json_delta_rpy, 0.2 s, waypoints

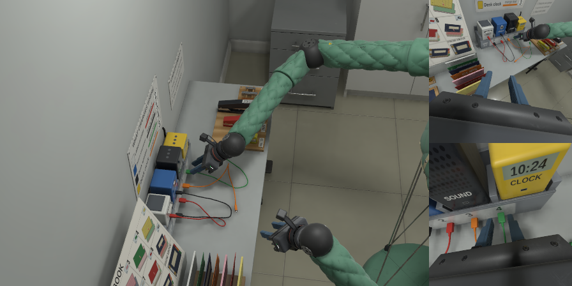R 978 -45 62, 72 -1 -69, -2 -100 0, 31. L 675 391 312, 58 -53 -62, -67 -74 0, 36. Base. Camera 676 1388 1724, 11 -68 -72, -99 -12 -3

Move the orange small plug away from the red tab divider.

{"right": {"position": {"x": -20.6, "y": 9.7, "z": 15.5}, "rotation": {"roll": -0.2, "pitch": 0.2, "yaw": 7.7}}, "left": {"position": {"x": -0.6, "y": -0.3, "z": 0.4}, "rotation": {"roll": 0.1, "pitch": 0.0, "yaw": 0.0}}, "base": {"forward": 0.0, "left": 0.1, "turn_left": 0.0}}
